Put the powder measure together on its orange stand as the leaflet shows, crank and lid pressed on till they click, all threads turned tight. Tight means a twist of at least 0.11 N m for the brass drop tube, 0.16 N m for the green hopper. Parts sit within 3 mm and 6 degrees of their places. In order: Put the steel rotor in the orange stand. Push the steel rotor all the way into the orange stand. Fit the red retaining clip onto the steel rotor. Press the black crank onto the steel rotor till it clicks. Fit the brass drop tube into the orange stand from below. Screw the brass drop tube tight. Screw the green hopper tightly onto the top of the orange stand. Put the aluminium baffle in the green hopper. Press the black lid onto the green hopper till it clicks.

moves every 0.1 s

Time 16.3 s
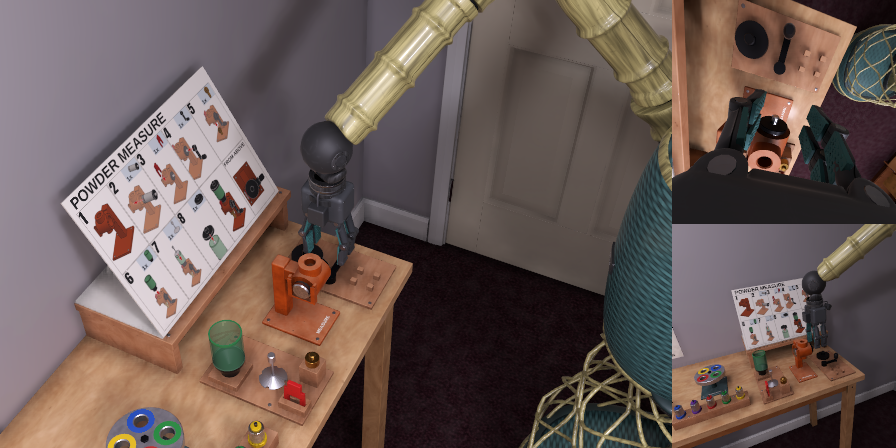C545 R496789532501600501590500456056e582668586

R510470462
R496486451
R487497447
R484503447
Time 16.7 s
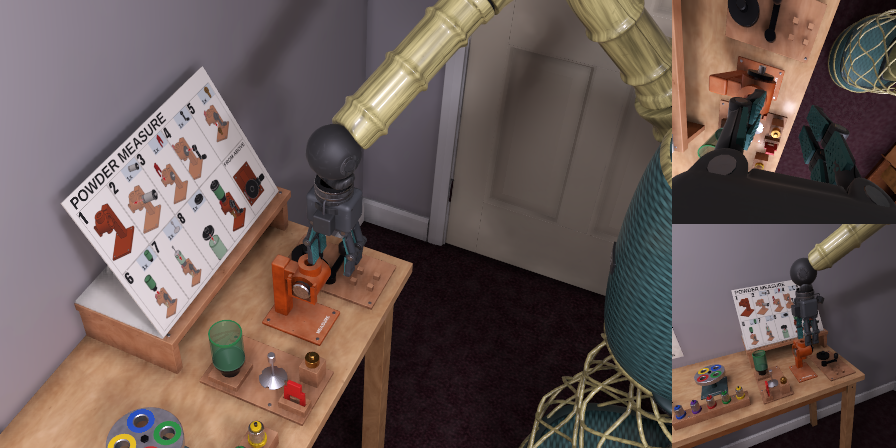C545 R496780513501600501590500456056e582666574

R482508447e477521463
R480512449e477524464
R480519452e478527464
R482527456e477531467
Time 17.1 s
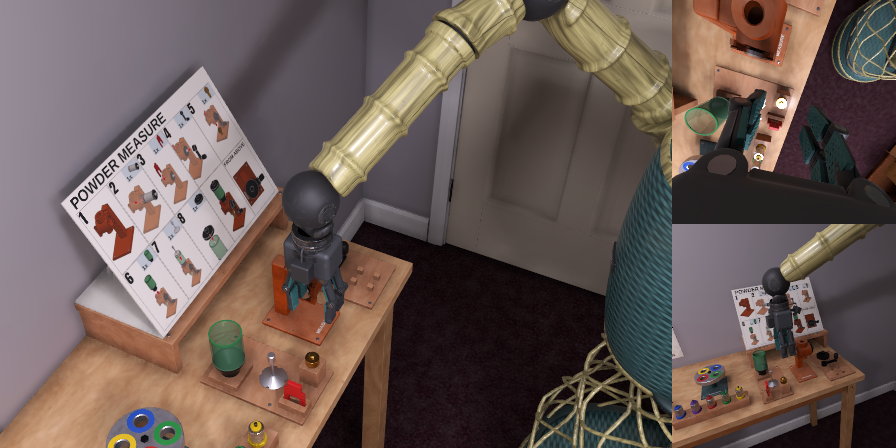C545 R488785490501600501590499456056e572677557

R484534462e472537480
R485536470e471539492
R489529480e476533499
R493519487e486521499
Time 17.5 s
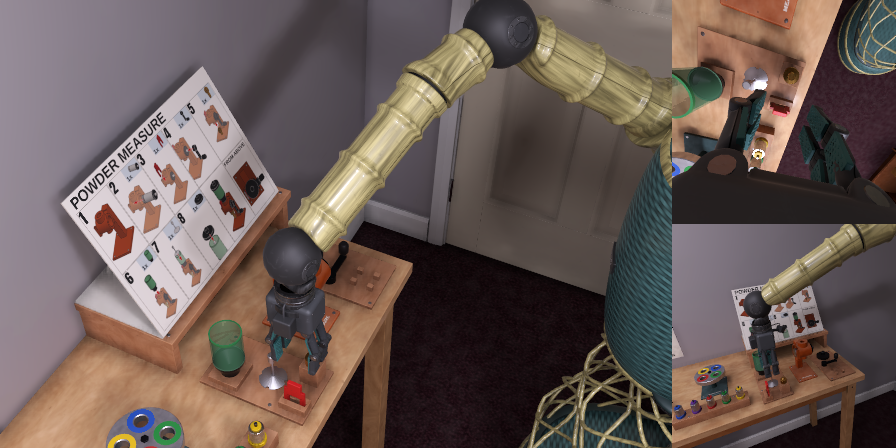C545 R481799476501600501590499456056e561693551

R497509494
R499504498
hold
hold
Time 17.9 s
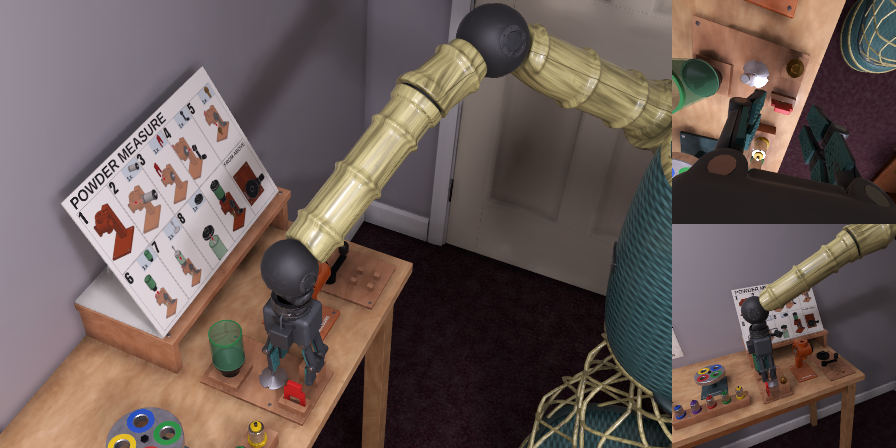C545 R480802475501600501590500456056e559695550

hold
R497506494500500500486e493511501
R494514488e487522501
R493521487500499500500e488523497
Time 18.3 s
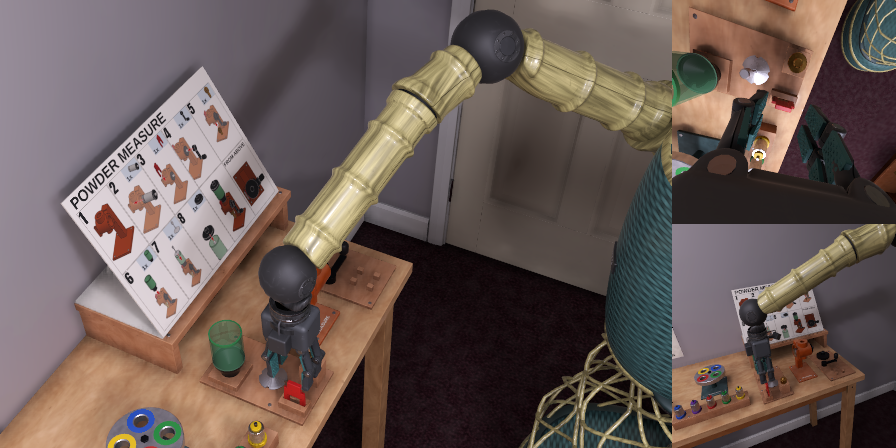C545 R479805472501600501590500456043e556700550

R494521489e488523498
R498518493e490520504
R499515499e493513505
R500509501
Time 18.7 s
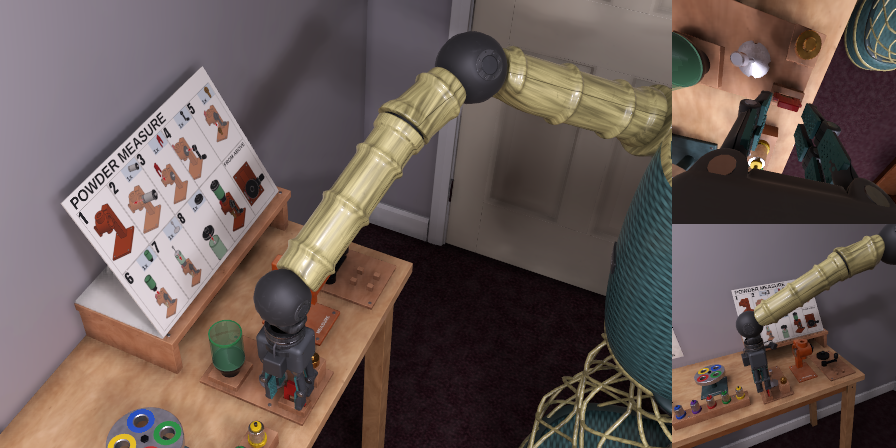C545 R478813469501600501590500457042e552709551

hold
hold
R500500500
hold
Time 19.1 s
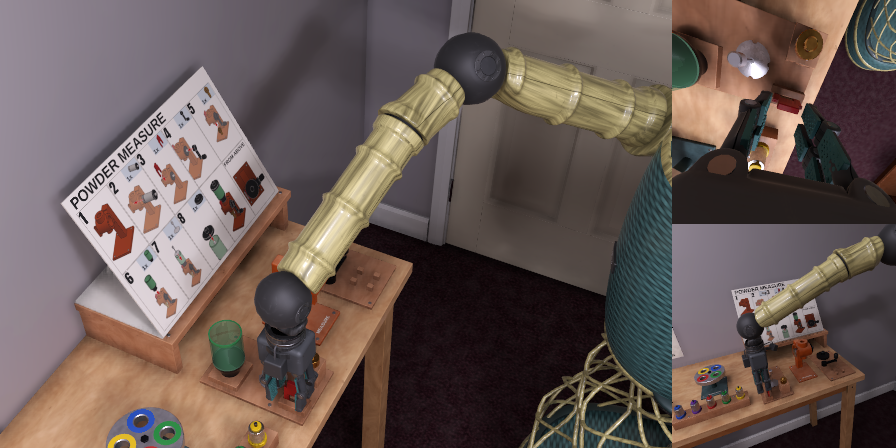C545 R478814469501600501590500457042e552709551

hold
R500499500499500500476
hold
hold
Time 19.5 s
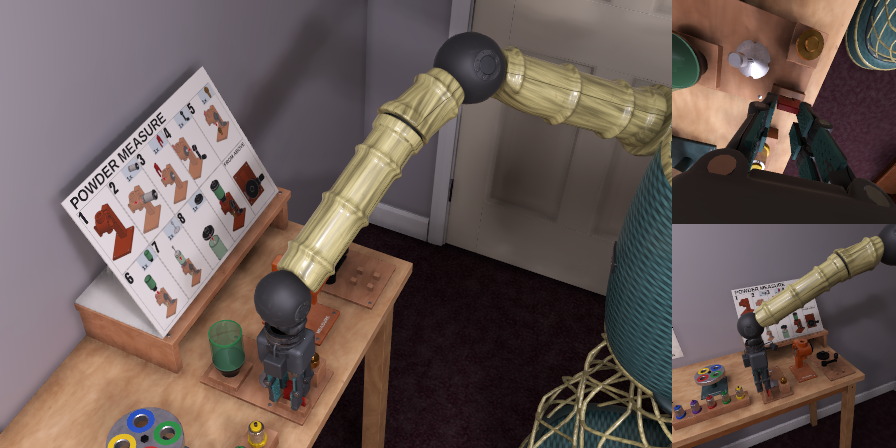C545 R478814469501600500590499457025e551709551

hold
R500498499
R500487500500500500492
R500473501
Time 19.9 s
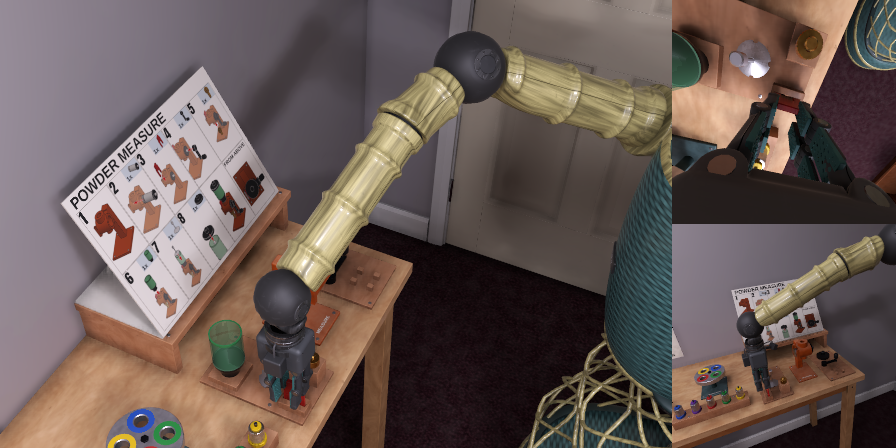C545 R477812469501600500590499457025e552708551

R501460503
R501455507
R500455519e511477518
R501457530e511477528
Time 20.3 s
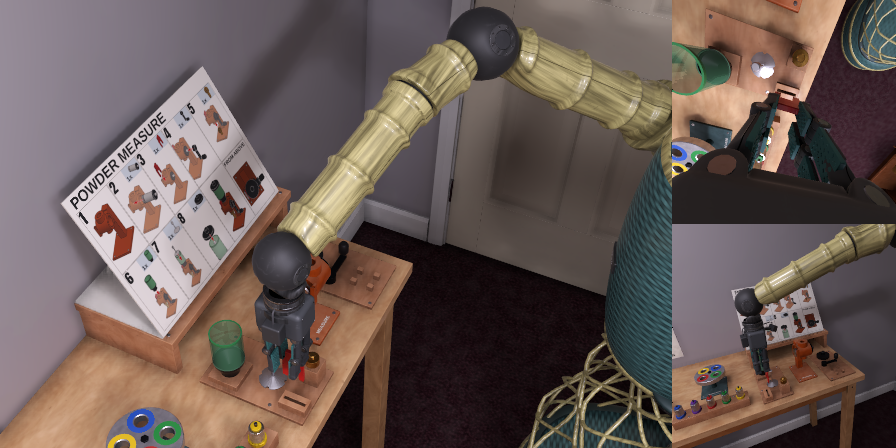C545 R478793473500600500590500457025e557698556

R502459537500501500500e512476533
R502461540e513477534
R502466541
R502473542
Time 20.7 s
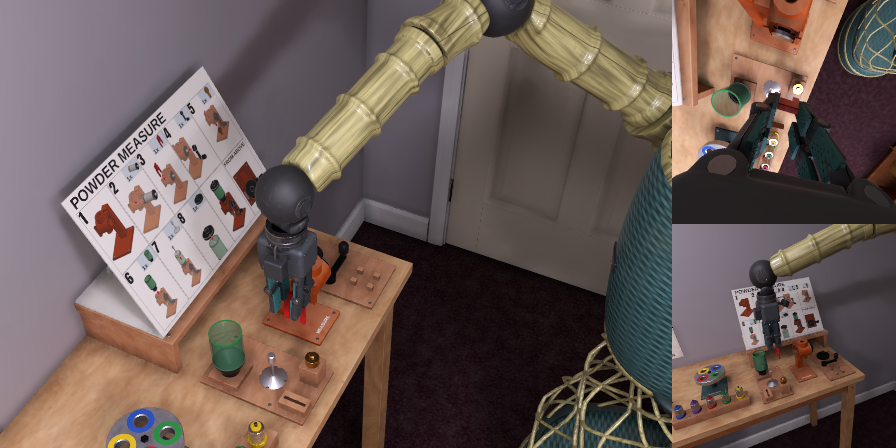C545 R479776490500600500590500456025e563688571

R503486541
R504499539
R503505530
R502505521e503500518
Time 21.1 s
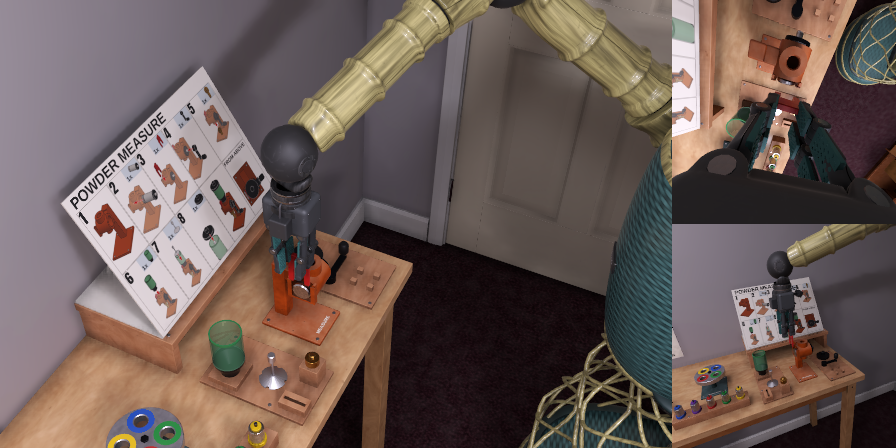C545 R480774507500600500590500456025e567683583

R502503511
R501501504
R500500501
R500500500
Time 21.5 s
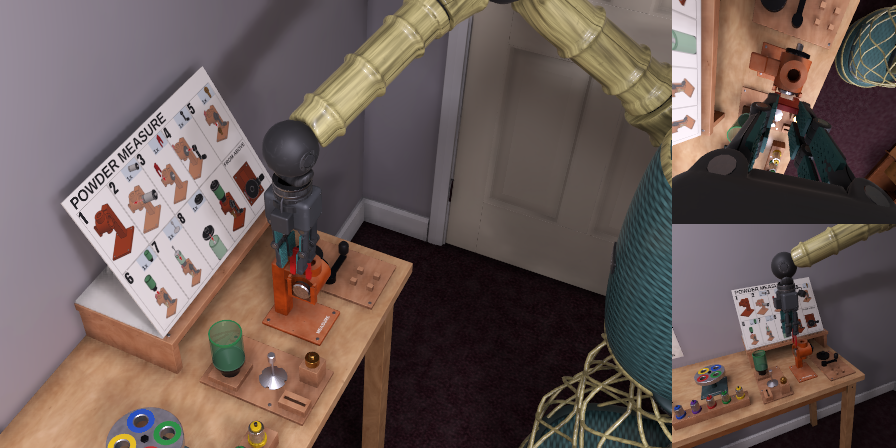C545 R480775510500600500590500456025e567684586

hold
hold
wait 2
R500501500501500500500
R501502501502500500500
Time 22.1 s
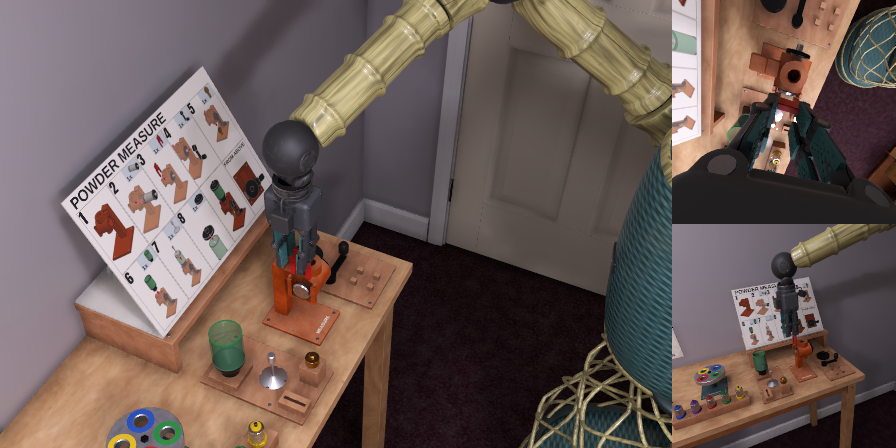C545 R480775510500600500590500456025e567684586

R501503500503500500500
R501503500503500500500
R501504500
R500505500
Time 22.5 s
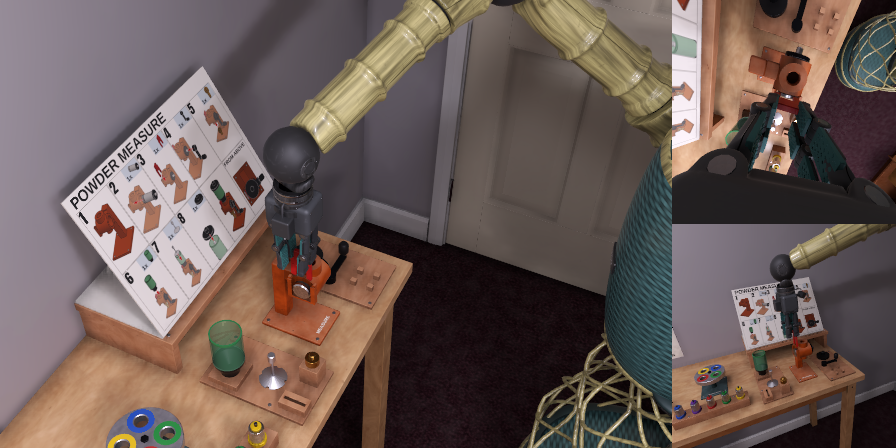C545 R481776510500600504590501456025e567683584

R500505500
R500505500
R500505500
R501505500
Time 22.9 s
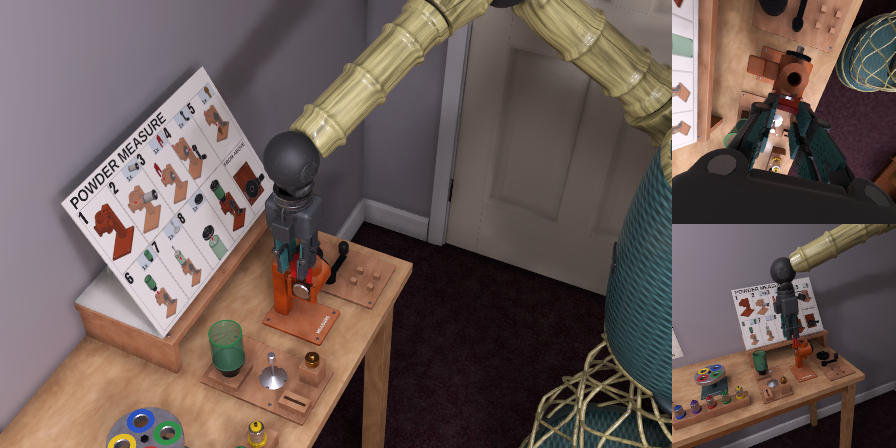C545 R481779510500600504590501456025e566684583

R501505500
R500505500
R500506500
R500506500
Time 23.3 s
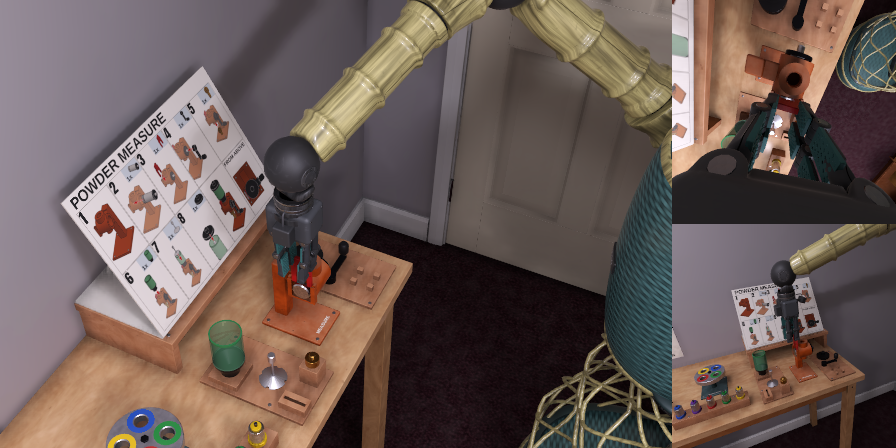C545 R481781510501600504590501456025e566685583

R500505500
R500506500
R500506500
R500505500
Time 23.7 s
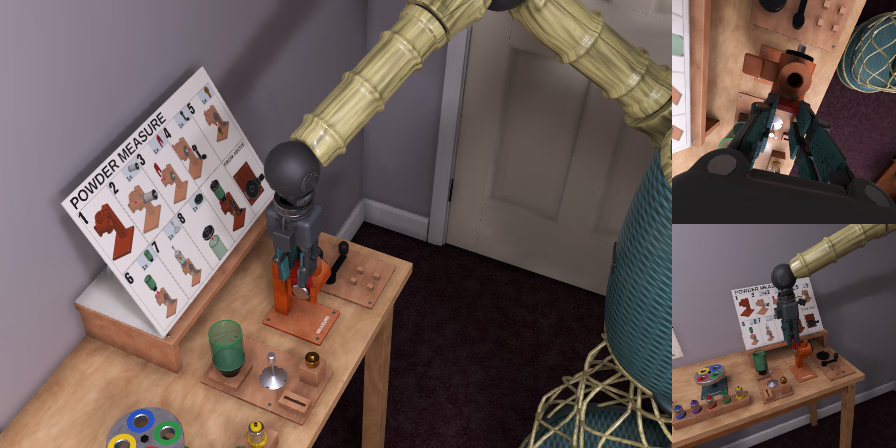C545 R481784510500600504590501456025e565685583

R500505500
R500506500
R500506500
R500505500
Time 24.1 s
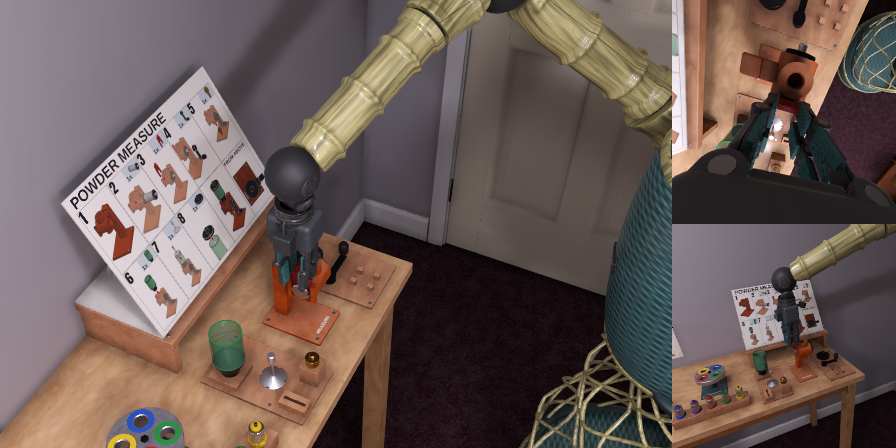C545 R481786510500600504590501456025e565686583

R500505500
R500505500
R500505500e497504503
R500505500
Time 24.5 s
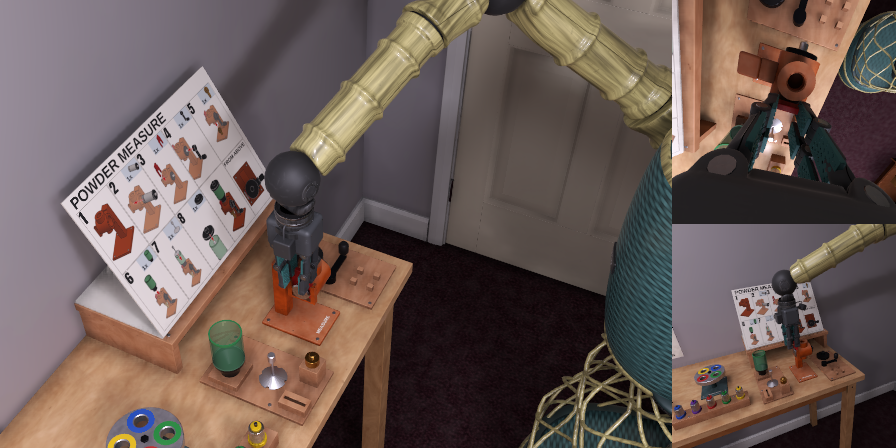C545 R481788510501600504590501456025e564687583

R500503500
hold
hold
R500500500
hold
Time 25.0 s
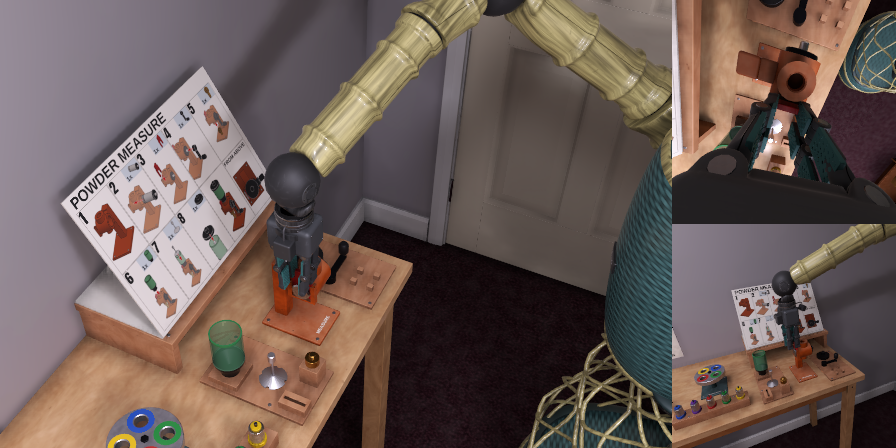C545 R481789510501600504590501456025e563688583

hold
hold
R500500500500500500517
hold
hold
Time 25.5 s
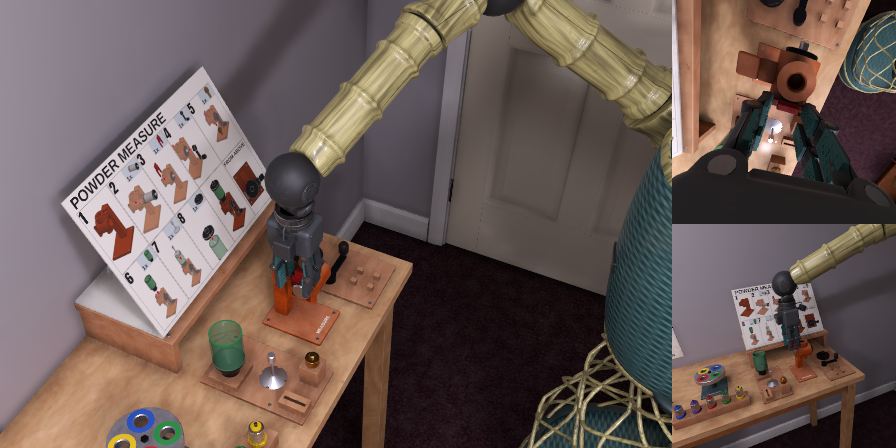C545 R481789510501600504590501456042e563688583

hold
R500495500
R500482500
R503472507
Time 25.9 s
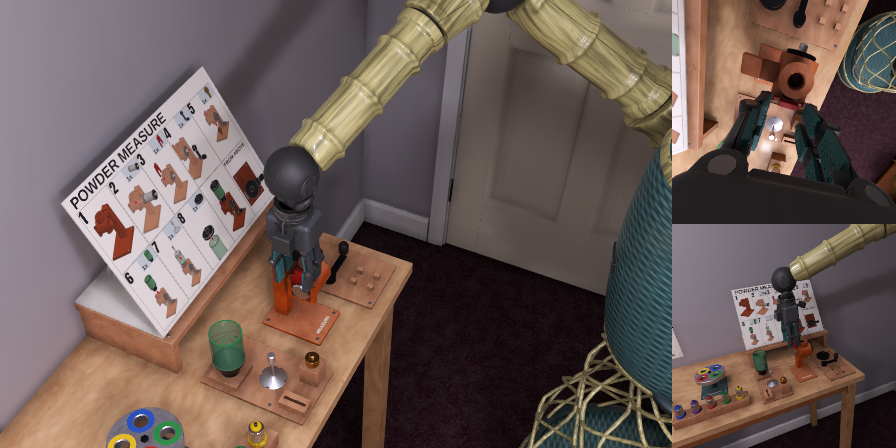C545 R481784511500600504590501456042e564686583

R510472523
R515480538e519485534
R517489549e521488543
R519500553e521490545
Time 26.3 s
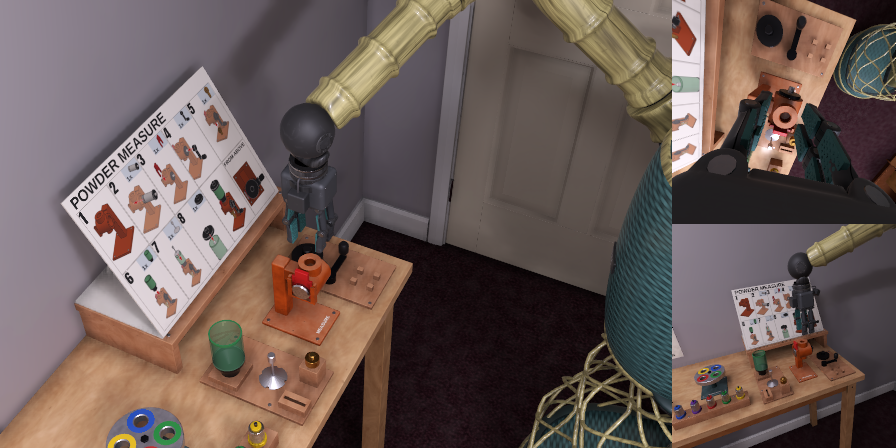C545 R487777529500600504590502456042e573680597

R519510551499500500500e520494544
R518522545498500500500e515501540
R513537534497501501500e506510533
R509547522496501501518e498516525
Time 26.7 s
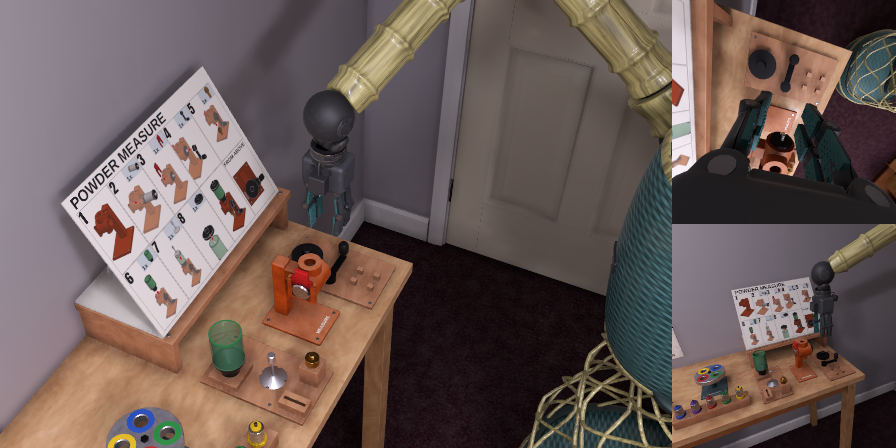C545 R494789546499600499589501455042e579680614

R506551513496501501500e492519518
R504545507496501501500
R502532505497501501500
R502519502498501501500
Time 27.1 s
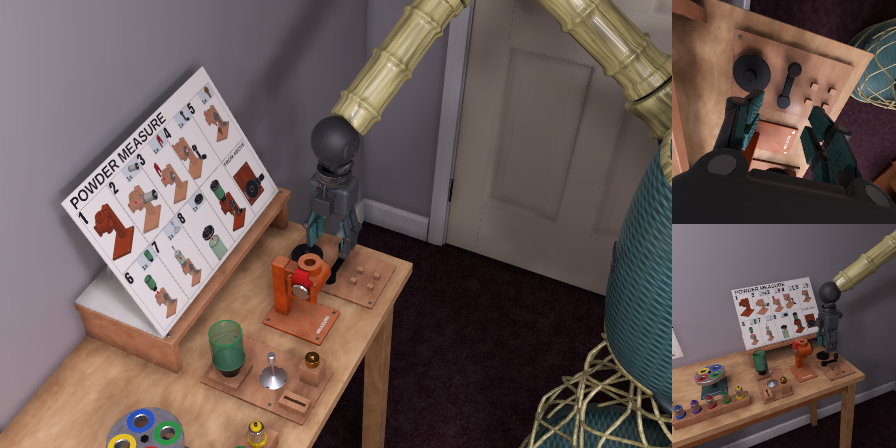C545 R496807550497600494589500454060e576687620

R502508500
R500502500
hold
R500500500
hold
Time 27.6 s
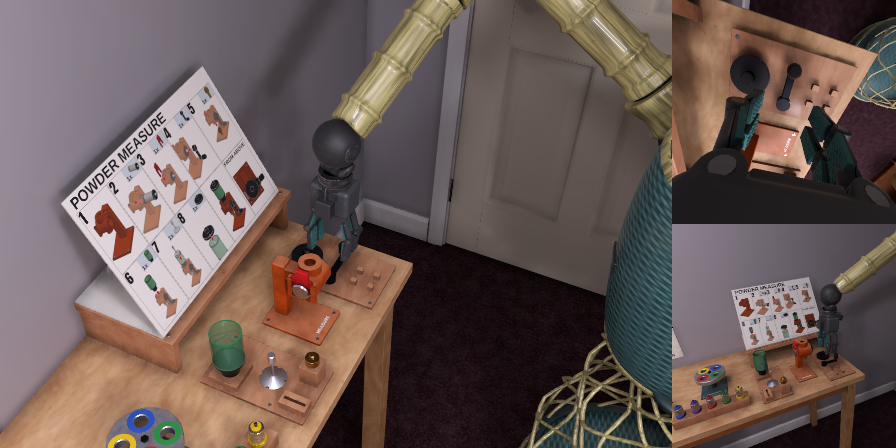C545 R496808550497600494589500454060e575688621

hold
R497511492500499500476
R493522485500498500500
R492529484e480517486
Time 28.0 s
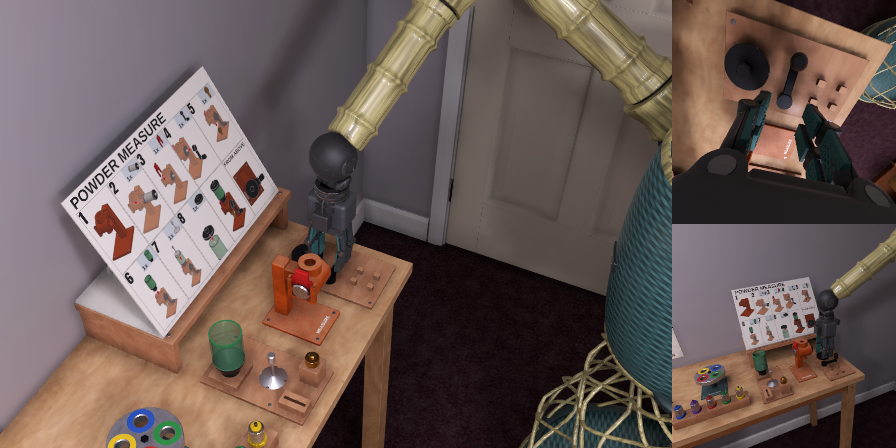C545 R494814546497600494589500455036e572690618

R494529487500499500500e482517489
R498525493e487514492
R500520498
R500511499
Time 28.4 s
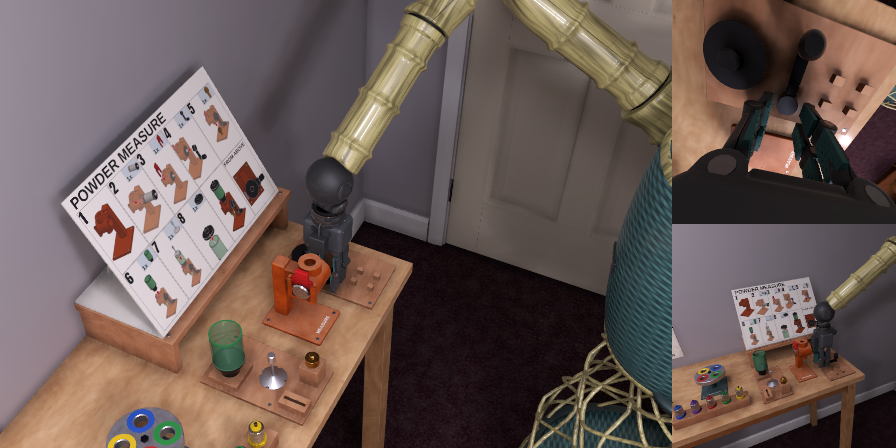C545 R493825543497600494590500456036e566697614

R500504500
hold
hold
hold
R500500500500500500475
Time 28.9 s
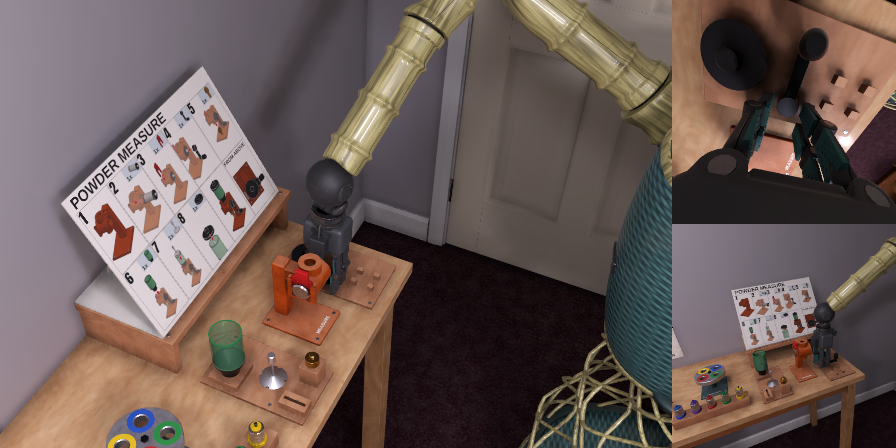C545 R493825543497600494590500456036e565697614

hold
hold
hold
R501493500498500501500
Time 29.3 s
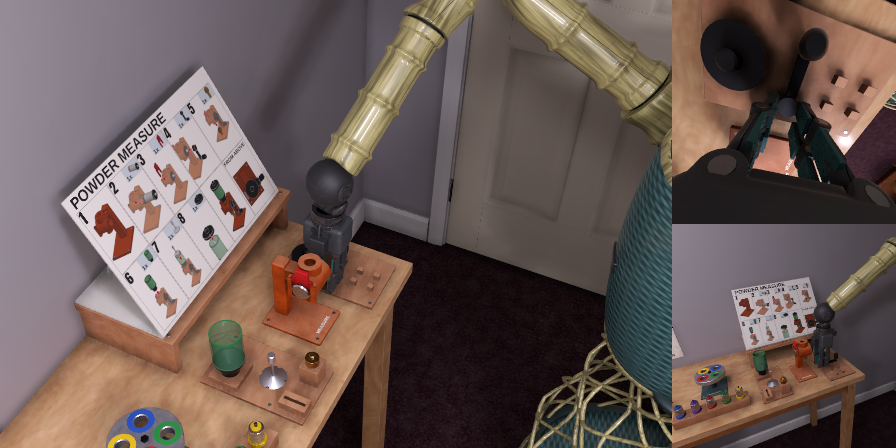C545 R493825543497600493590500456025e565697614

R502481502494500503500
R503472504488500506500
R505470506480500510500
R505474506474500512500
